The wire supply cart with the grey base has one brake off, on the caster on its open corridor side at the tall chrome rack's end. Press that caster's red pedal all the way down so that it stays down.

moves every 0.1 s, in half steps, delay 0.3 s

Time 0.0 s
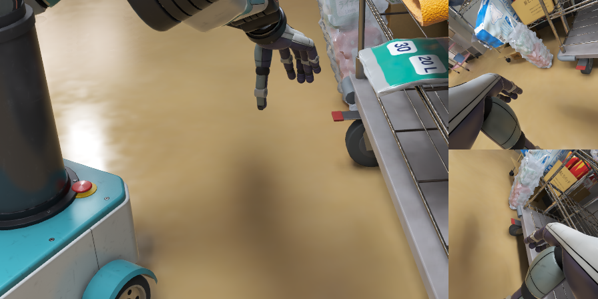C530 R512630527500600500554500584093t515490622i521603619m504605623r487605619l472601598e482552431 L472614589500600500445500416093t515510622i521397619m504395623r487394619l472399598e383598553

hold
Rt507504501i500503499m500501500
Rt534523501i501509496m500510498r500504498
Rt556553489i503523487m500522492r498514493l497504497
Rt552578469i505529479m500531485r497523486l494509493
Rt516587455i504526478m501530482r496529478l491515487
Rt488565462m501520486r497520483l492515485
Rt477536480i501503497m500510491l495506493
Rt486511495i501498502m500503497r499505494l498502498
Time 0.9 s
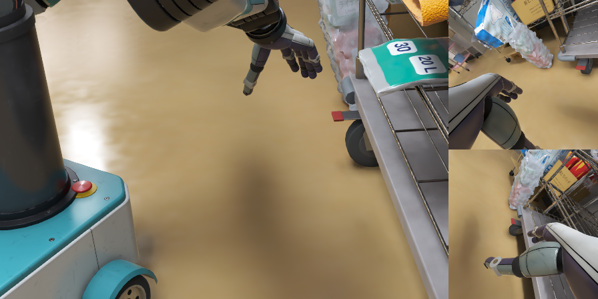C530 R512630527500600500554500584074t571537613i524625608m504626616r486619613l469606596e482552431 L472614589500600500445500416093t515510622i521397619m504395623r487394619l472399598e383598553

Rt492499505i501491509m500477516r500493507l499498502
Rt491490512i502484513m500423520r502451523l502478515
Rt485483516i502481515m501397491r506404506l511438515
Rt477481513i502485510m501413460r508403472l518420490
Rt483488507m501455457r501436455l516436469
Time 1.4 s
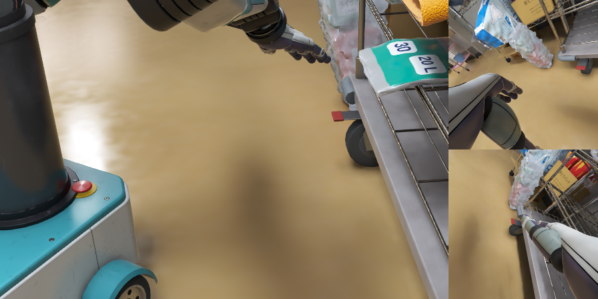C530 R512630527500600500554500584023t558601577i527635598m504642606r483638596l461618585e482552431 L472614589500600500445500416093t515510622i521397619m504395623r487394619l472399598e383598553

Rt489494503i500492504r500477467l511470467
Rt498497500m500497491r502495488l506492481
Rt499497500m500498493r501499497
R504506509500502500500t500498501r501499497l501499495
R507516523498506499500t500499500m500499496r501499494l501500497
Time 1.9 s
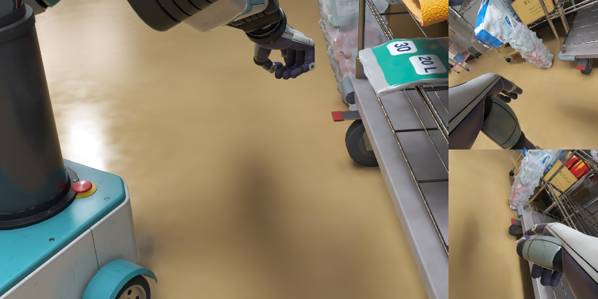C530 R512630527500600500554500584000t533581595i529614613m505531581r490528577l479531574e482552431 L472614589500600500445500416093t515510622i521397619m504395623r487394619l472399598e383598553

R513528538497510498500r500499494
R516538551495512497500
R515544565492516498500
R517548575492518498500r500500499
R516550579493518496500
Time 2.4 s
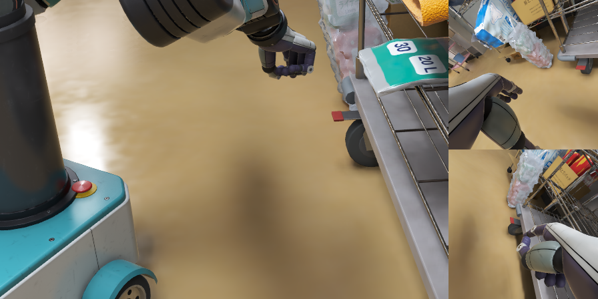C530 R514634531501600499558501581000t533578595i529610615m505529574r492526570l481529564e481560436 L472614589500600500445500416093t515510622i521397619m504395623r487394619l472399598e383598553

R516550579493518496500
R516550579493518496500
R516550579494518499500
R520552577494520499500
R524552574493520496500e497536607
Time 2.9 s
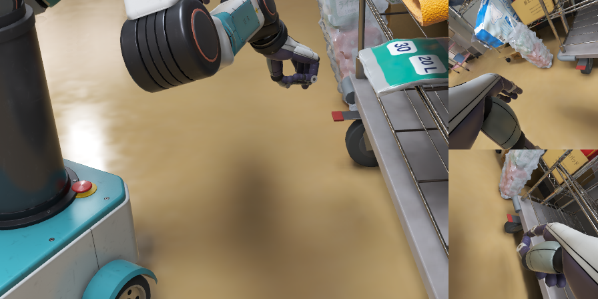C530 R518648551503600491571504571000t533578594i529610615m505529574r492526569l481529564e476584460 L472614589500600500445500416093t515510622i521397619m504395623r487394619l472398598e383598553

R529554570493518496500e512526602
R535556567493516496500e534514596
R539554555495512497500e542504583
R540546542e548496561
R535536527e544494540
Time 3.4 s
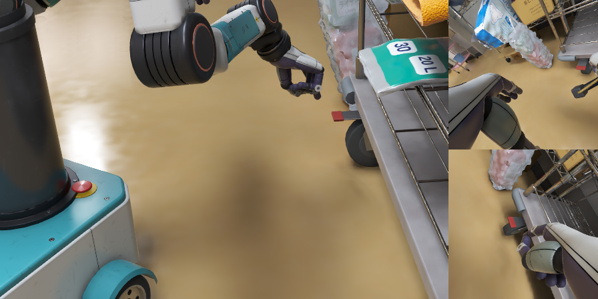C530 R524663572502599484582507556000t533578594i529610615m505529574r492526569l481529564e474596490 L472614589500600500445500416093t515510622i521397619m504395623r487394619l472399598e383598553

R529526517e529494529
R517516510e513496517
hold
hold
hold
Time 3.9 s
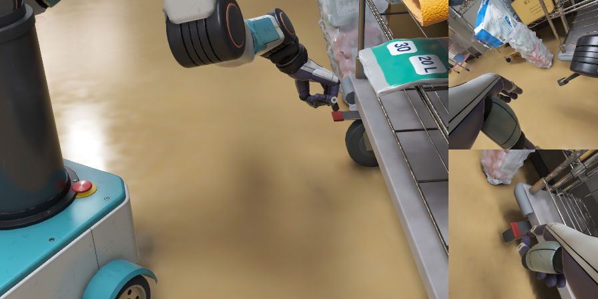C530 R534674583503598481585508552000t533578594i529610615m505529574r492526569l481529564e485596506 L472614589500600500445500416093t515510622i521397619m504395623r487394619l472399598e383598553

L500498500
R500500507
R500504516
R498510520
R499516518e510496522
R499516513e516494516
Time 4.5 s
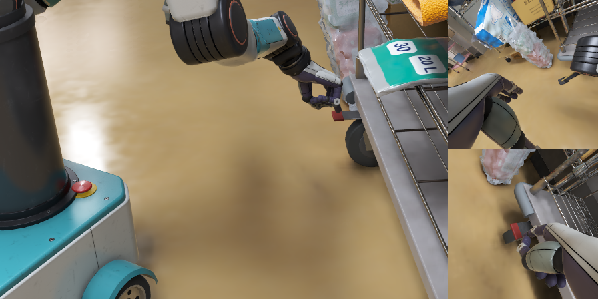C530 R535675584503598481585507552000t533578594i529610615m505529574r492526569l481529564e486595507 L472614590500600500445500416093t515510622i521397619m504395623r487394619l472398598e383598553

R500514504e513496510
R499514502e507498508
R501518498
R499522497
R499528495
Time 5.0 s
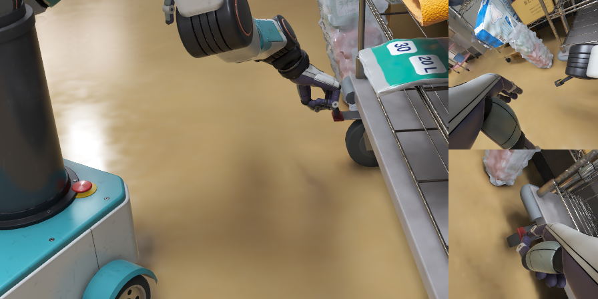C530 R535680588503598481585507552000t533578594i529610615m505529574r492526569l481529564e488594513 L472614590500600500445500416093t515510622i521397619m504395623r487394619l472399598e383598553

R500534493
R501536494i502497501 L500500500
R503536495
R503534495i502497502
R503532495494502506500i503497502
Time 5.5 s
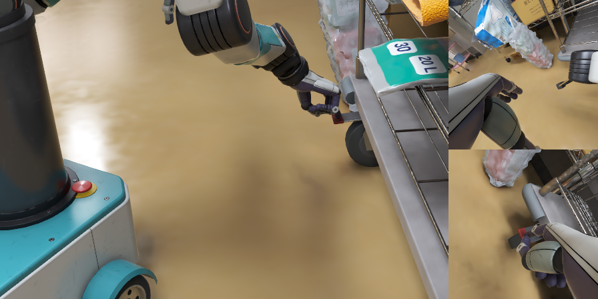C530 R535683588505599484585504552000t533578594i528612615m505529574r492526569l481529564e488594514 L472614589500600500445500416093t515510622i521397619m504395623r487394619l472399598e383598553

R503528495i503496502
R503526495
R501526491
Ri505499500
hold
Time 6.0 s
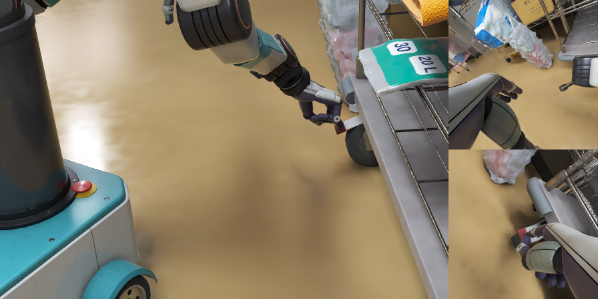C530 R536688588506599485585503552000t533578594i527611616m505529574r492526569l481529564e488594518 L472614589500600500445500416093t515510622i521397619m504395623r487394619l472398598e383598553

Ri506498500
hold
R501520491i507497501
R496504491
R488486488i507496501
R477458489i503496502
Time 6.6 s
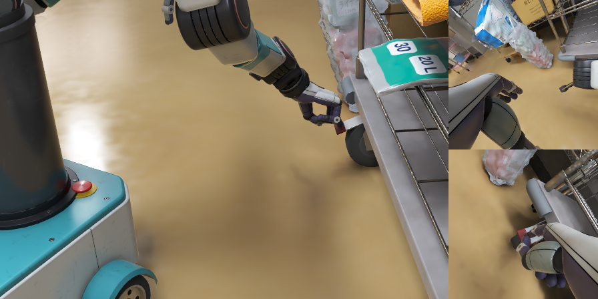C530 R536688589508599486585501552000t533578594i527611615m505529574r492526569l481529564e488594518 L472614589500600500445500416093t515510622i521397619m504395623r487394619l472399598e383598553

R463436483i498501500
R448434470i495503499
R440438460e477504424
R442444461
R448454465
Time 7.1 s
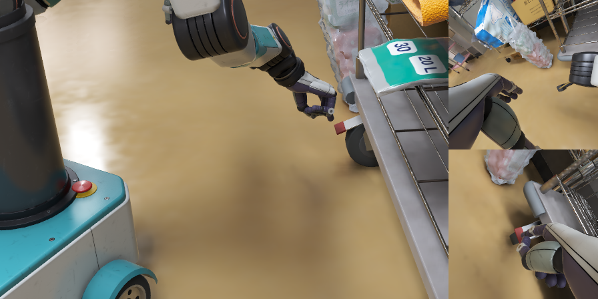C530 R531680585504598482586506552000t533578594i534608617m505529574r492526569l481529564e486595510 L472614590500600500445500416093t515510622i521397619m504395623r487394619l472399598e383598553

R461464475
R475474483
R486486492
hold
hold
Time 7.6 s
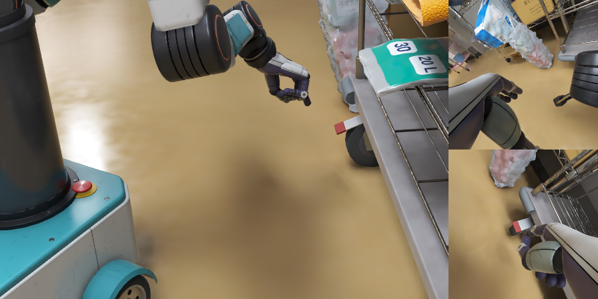C530 R517666576503598482585507552000t533578594i529610615m505529574r492526569l481529564e479596493 L472614589500600500445500416093t515510622i521397619m504395623r487394619l472399598e383598553

hold
hold
hold
hold
hold
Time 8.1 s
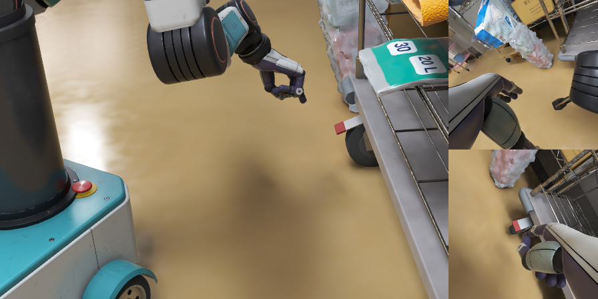C530 R516665575503598482585507551000t533578594i529610615m505529574r492526569l481529564e479596492 L472614589500600500445500416093t515510622i521397619m504395623r487394619l472399598e383598553

hold
hold
hold
hold
hold
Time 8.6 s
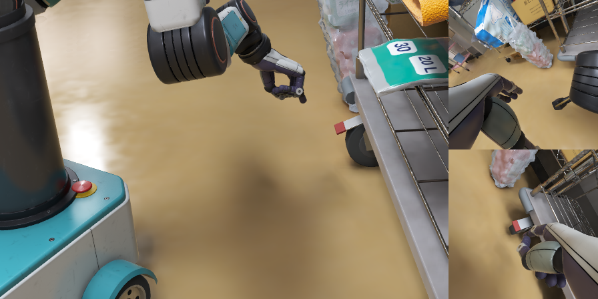C530 R516665575503598482585507551000t533578594i529610615m505529574r492526569l481529564e479596492 L472614589500600500445500416093t515510622i521397619m504395623r487394619l472399598e383598553

done
